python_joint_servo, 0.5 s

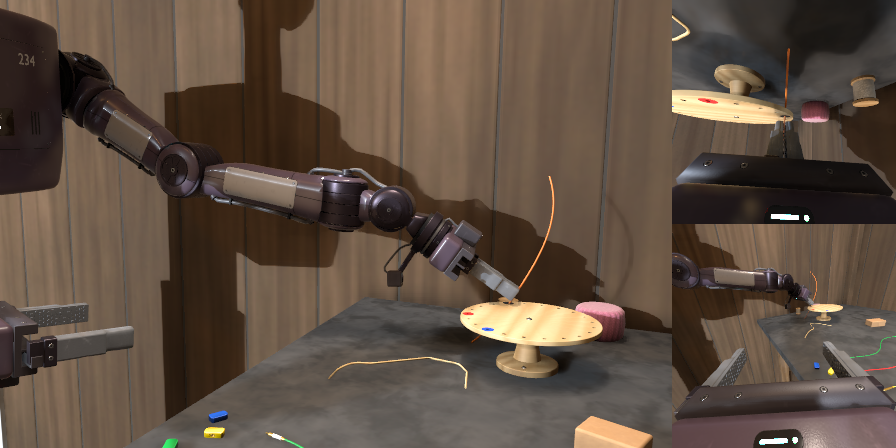R joints -12 86 -40 111 25 38 -122, 430 -228 909, 55 83 -8, 83 -55 1, 110. L joints 56 -9 -2 29 10 -28 -5, 858 136 887, 84 0 -55, 2 100 3, 2. Torso joints 701. Camera 819 -752 1101, -24 96 -14, 97 24 0
right.servo_j([-0.203, 1.495, -0.700, 1.943, 0.440, 0.661, -2.122])
right.gripper.move(0.110)
left.servo_j([0.977, -0.152, -0.032, 0.510, 0.170, -0.493, -0.083])
left.gripper.move(0.002)
torso.move(0.701)

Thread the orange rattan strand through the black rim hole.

right.servo_j([-0.204, 1.497, -0.701, 1.945, 0.444, 0.662, -2.121])
left.servo_j([0.967, -0.150, -0.032, 0.526, 0.170, -0.499, -0.086])
left.gripper.move(0.040)
